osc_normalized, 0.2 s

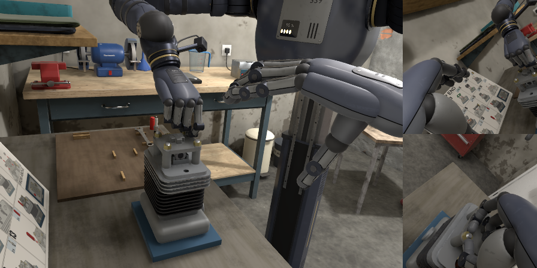R 471 -53 1055, 0 0 -100, 26 97 0, 2, tips 18 35 107, 19 59 109, 7 44 63, -10 42 56, -22 42 51. L 593 196 1166, 3 -65 -76, -4 76 -65, 96, tips 15 12 123, 21 -106 124, 4 -107 125, -13 -107 121, -28 -103 103. Base. Camera 895 335 1286, -72 -58 -36, -65 76 7

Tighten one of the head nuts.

[0.000, 0.000, 0.000, 0.000, 0.000, 0.000, 1.00, -0.010, -0.079, 0.044, -0.012, 0.087, 0.053, 0.000, 0.000, 0.000, 0.000, 0.000, 0.000, 0.000, 0.000, 0.000, 0.000, 0.000, 0.000, 0.000, 0.000, 0.000, -1.00, 0.000, 0.000, 0.000, 0.000, 0.000, 0.000, 0.000, 0.000, 0.000, 0.000, 0.000, 0.000, 0.000, 0.000, 0.000, 0.000, 0.000, 0.000]
